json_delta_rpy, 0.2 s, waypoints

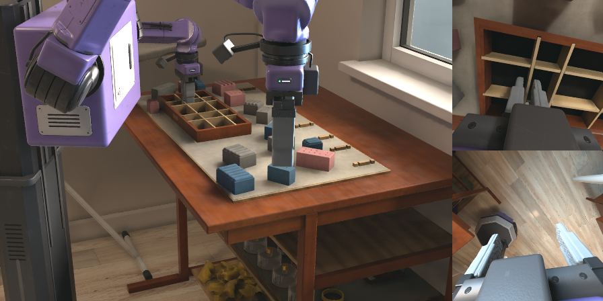R 476 -488 318, 0 0 -100, 0 -100 0, 94. L 184 577 38, 0 0 -100, 47 -88 0, 16. Base. Camera 476 -1411 679, -8 92 -37, 100 9 -1

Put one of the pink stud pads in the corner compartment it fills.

{"left": {"position": {"x": 0.1, "y": 0.1, "z": 7.4}}, "base": {"forward": -0.1, "left": 0.0, "turn_left": 0.0}}
